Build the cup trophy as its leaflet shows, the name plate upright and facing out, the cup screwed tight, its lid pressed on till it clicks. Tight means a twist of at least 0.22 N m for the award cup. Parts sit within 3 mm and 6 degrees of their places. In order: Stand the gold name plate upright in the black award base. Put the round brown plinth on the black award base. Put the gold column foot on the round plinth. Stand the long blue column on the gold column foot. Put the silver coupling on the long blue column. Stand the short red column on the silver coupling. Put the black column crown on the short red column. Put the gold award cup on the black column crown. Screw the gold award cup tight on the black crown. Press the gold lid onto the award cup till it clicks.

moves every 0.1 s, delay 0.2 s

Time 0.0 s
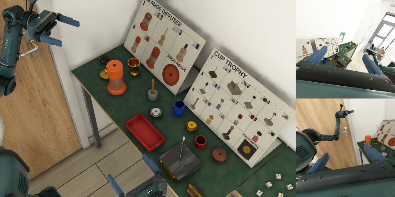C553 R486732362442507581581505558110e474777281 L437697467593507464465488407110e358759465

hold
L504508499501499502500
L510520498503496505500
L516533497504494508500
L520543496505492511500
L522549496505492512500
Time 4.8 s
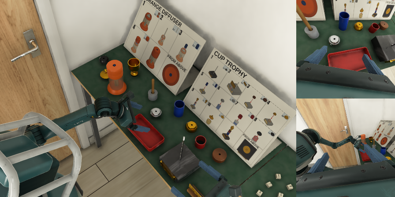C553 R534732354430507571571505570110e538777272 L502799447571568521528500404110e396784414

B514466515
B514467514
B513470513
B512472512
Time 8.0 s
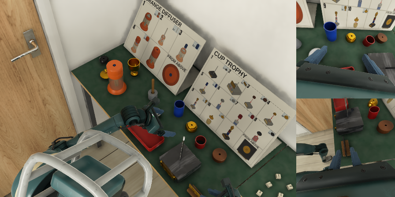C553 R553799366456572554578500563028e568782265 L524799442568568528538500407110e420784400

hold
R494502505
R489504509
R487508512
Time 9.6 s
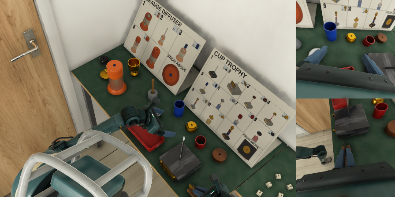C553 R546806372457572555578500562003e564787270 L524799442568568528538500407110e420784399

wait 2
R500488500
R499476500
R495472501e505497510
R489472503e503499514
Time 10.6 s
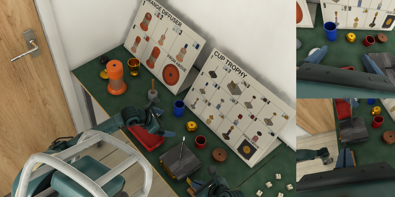C553 R540791375457572555579500562003e566786279 L524799442568568528538500407110e420784400

R466500516500501501500
R470509513500501501500
R474514509500501500500
R478515506500501500500
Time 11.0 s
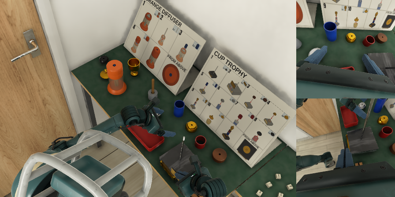C553 R525788381458572555579500561002e561789289 L523799442568568528538500407110e420784399

R487510503500501500500
hold
hold
R500500500
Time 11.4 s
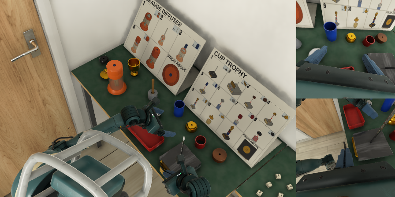C553 R518793384459572556580500559002e557791290 L524799442568568528538500407110e420784399

R500500503
R503501517
R507501531
R506500529
R504500519
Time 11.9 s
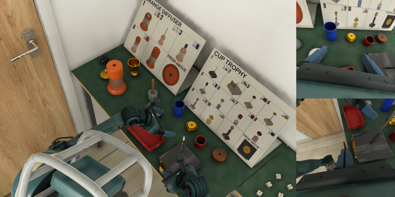C553 R519794388458572556580500560002e557790296 L524799442568568528538500407110e420784399

R502503508
R501506502
R500507500500501500500e495504497
R500507500
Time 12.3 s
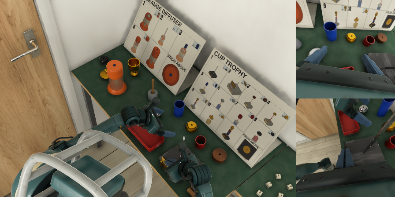C553 R520794396458572556580500560002e557789299 L524799442568568528538500407110e420784399

R500507500
R500506500
R500504500
hold
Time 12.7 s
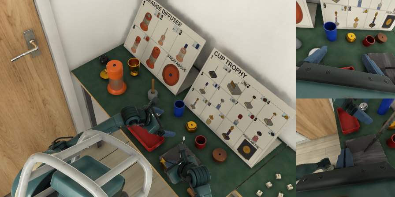C553 R520797396459572556581500559002e555790298 L524799442568568528538500407110e420784399

hold
hold
R500504500
R500508500
R500509500
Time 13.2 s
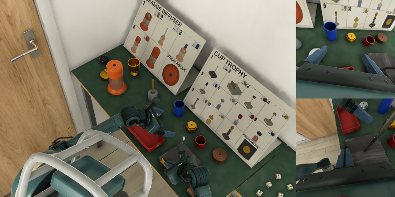C553 R520798396459572556581500559002e555790298 L524799442568568528538500407110e420784399

R500508500
R501506500
R501505500
R500503500
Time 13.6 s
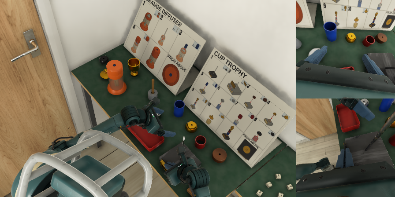C553 R520802396459572556581500559002e555791296 L524799442568568528538500407110e420784399

hold
hold
R500502500
R500503500
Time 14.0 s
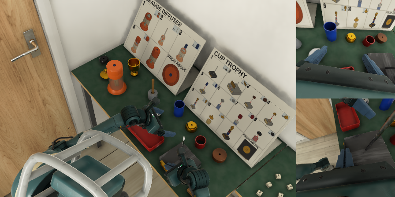C553 R520803396459572556581500559002e555791296 L523799442568568528538500407110e420784399

hold
hold
R500502500500500500515
R500500500
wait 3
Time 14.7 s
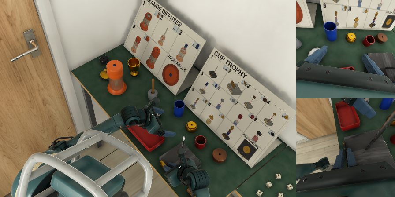C553 R520803396459572556581500559017e555791296 L524799442568568528538500407110e420784399

hold
hold
R507495491
R514491482500500500540
R518491481500501500540
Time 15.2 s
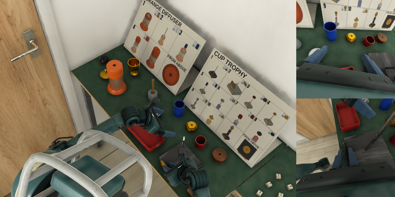C553 R520803395459572556581500559017e555791296 L524799442568568528538500407110e420784399

R518492486500502500540
R521494495500504500540
R526495504500507500537e503498498
R535496512500512500500
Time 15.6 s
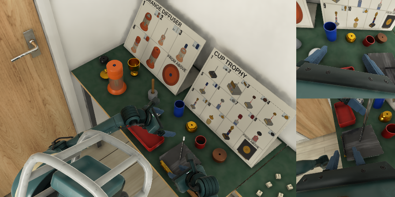C553 R529798388461572558583500556050e560789288 L524799442568568528538500407110e420784399

R542496517500515501500
R546495520501517501500
R547494521501518500500
R546496520501518500500
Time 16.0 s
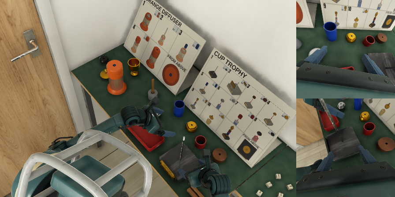C553 R547797395473571565593501538078e562788290 L524799442568568528538500407110e420784399

R544500518501518500500e499498511
R541506515501517500500e496501509
R538511513501517499500
R531514510501514499500
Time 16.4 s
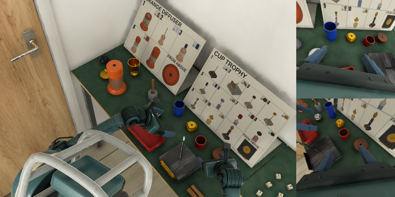C553 R564796402488570570599501516078e562786294 L524799442568568528538500407110e420784399

R523512506501510499500
R513507503501506500500
hold
R500501500
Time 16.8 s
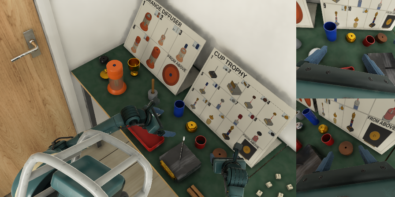C553 R576801406502569572600500497078e561787296 L524799442568568528538500407110e420784399

hold
hold
hold
R497507506
R495514512
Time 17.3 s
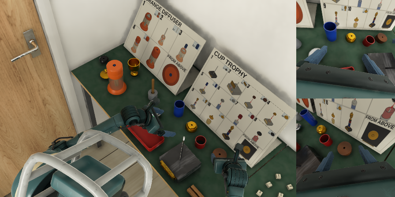C553 R576802406502569572600500496078e561787296 L524799442568568528538500407110e420784399

R496518515
R498519515
R499519514
R500516511
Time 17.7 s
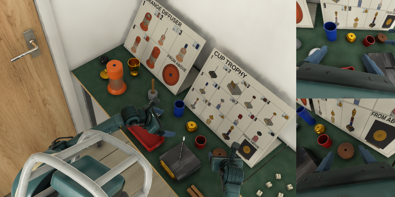C553 R575809412502569572600500497078e558788301 L524799442568568528538500407110e420784399

R500509506
hold
hold
R500500500499500500460
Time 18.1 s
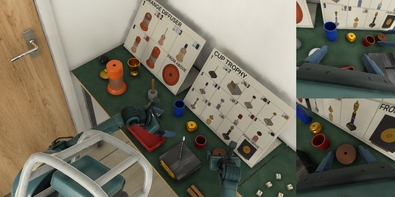C553 R575813415502569572600500497078e557788303 L524799442568568528538500407110e420784399

R500500500499500500460
R500499500500500500460
R500500500500500500460
R500500500500500500460
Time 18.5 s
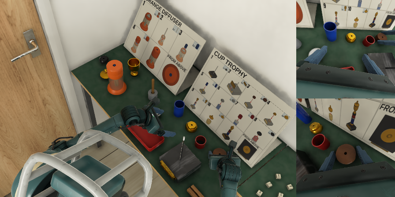C553 R575813415502570572600500497058e557787303 L524799442568568528538500407110e420784399

R500500500500500500490
R500500500500500500490
R500500500500500500490
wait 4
R500488500
R499476500
R496469497500499500500
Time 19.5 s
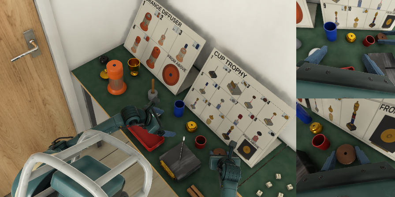C553 R575813415502570572600500497056e557787303 L524799442568568528538500407110e420784399

R490469493500497500500
R483466488500495500500e504499497
R476464484500493500500
R472464482500492500500
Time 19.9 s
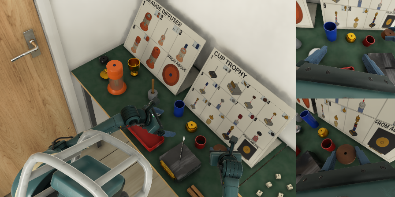C553 R572800413501570572600500499056e560786303 L524799442568568528538500407110e420784399

R471462481500492500500
R471461480500492500500
R470461480500491500500
R470462480499491501500
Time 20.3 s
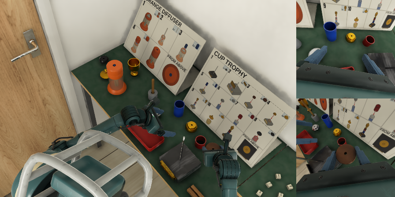C553 R560783405493569572599499510056e563784301 L524799442568568528538500407110e420784400

R470461480499492501500e504492511
R471462480500492500500e502491514
R472464481500492500500
R477469484500493500500
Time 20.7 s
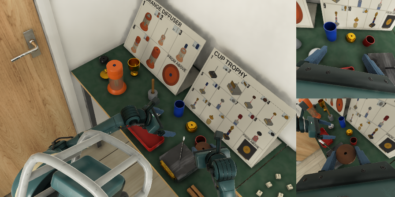C553 R547767396484569570598500522056e565781305 L524799442568568528538500407110e420784400

R482477488500495500500e508487510
R490487494e507491505
R497496498
R500500500499499501500
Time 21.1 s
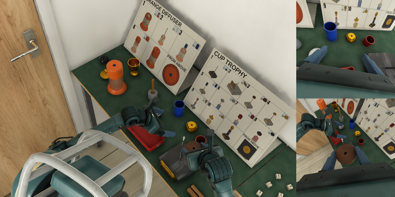C553 R538755390479569569595499530056e568776309 L523799442568568528538500407110e420784400

hold
hold
R495500514
R491501527
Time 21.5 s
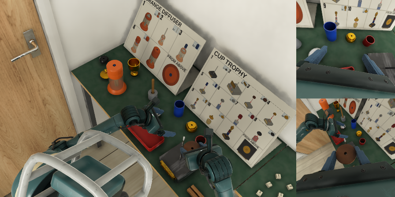C553 R538755390478570568595500531056e568776310 L524799442568568528538500407110e420784400

R489501533
R490501531
R493500523
R496501515
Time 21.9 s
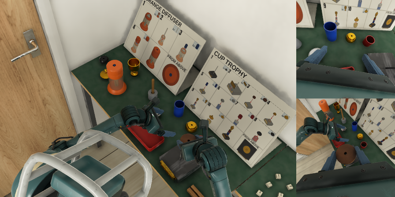C553 R535755401478570568595500531056e565772318 L523799442568568528538500407110e420784400

R498503507
R499505502
R500507500
R500507500
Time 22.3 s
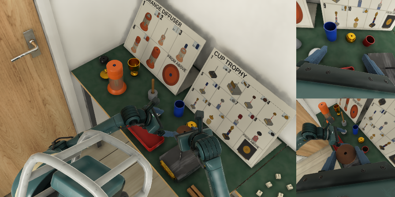C553 R533756406478570568595500531056e564772320 L524799442568568528538500407110e420784400

R500507500
R500507499
hold
hold
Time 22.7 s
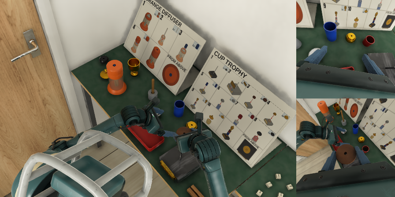C553 R533759406478570568595500531056e563774318 L524799442568568528538500407110e420784400

hold
R500511500e495508494
R500525500e493515487
R500536500e494519481
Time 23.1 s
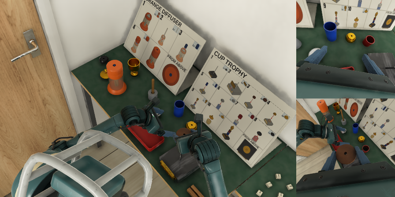C553 R533760406478570568595500531056e563775317 L524799442568568528538500407110e420784399

R500541500e494519479
R500544500
R500545500
R500545500
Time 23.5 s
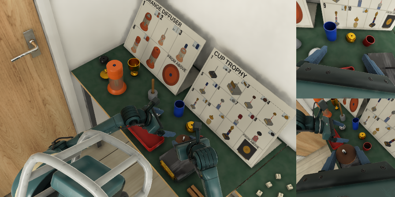C553 R533776406478570568595500531056e560783309 L524799442568568528538500407110e420784399

R500542500
R500537500
R500529500
R500521500
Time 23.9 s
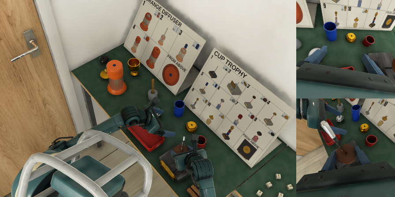C553 R533793406477570568595500531056e557787302 L524799442568568528538500407110e420784399

R500514500
R500507500
hold
hold
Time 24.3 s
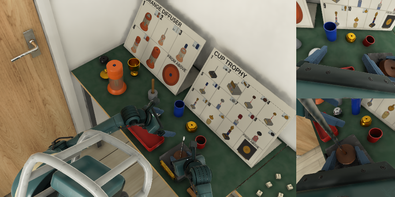C553 R533802406477569568595500531056e556790298 L524799442568568528538500407110e420784399

R500501500500500499515
R500500500
hold
hold
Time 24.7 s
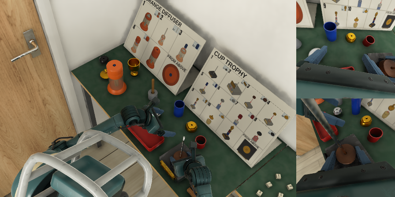C553 R533803406478569569595499531068e556790298 L524799442568568528538500407110e420784399

hold
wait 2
R503493489 L514498499500501499464
R508486477e507500484 L528497498501502499500
R513484474 L536500501501504498500
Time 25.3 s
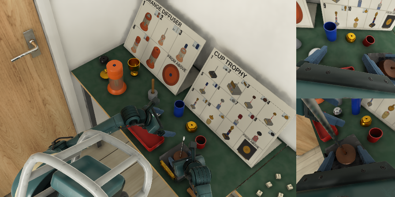C553 R533802406478569569595499531071e556790297 L524799442568568528538500407110e422784400

R515485479 L536504505501506497500
R521484486 L532508509
R528485492 L527509510501502498500
R533489495500500501500 L516507507
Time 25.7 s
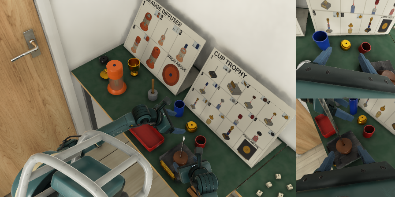C553 R539795396478569569595499531071e561788290 L539800443572565524531500405075e434782401

R536495496
R536504498501500500500
R535513501
R529519505501501500500 L500500500
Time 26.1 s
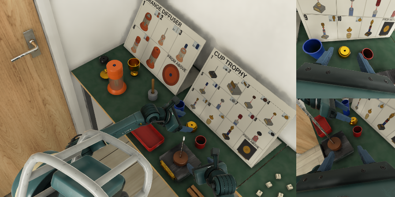C553 R553792393477569569595500531071e568784287 L545802446573564523530500405074e438782401

R524517507501502500500
R513510505
hold
hold
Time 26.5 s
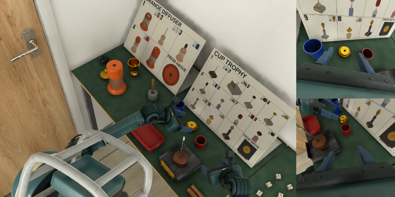C553 R565799395478568570595500530071e568783286 L545802446573564523531500405074e438782401

hold
L505508502
L510516504
R500501500 L513520504
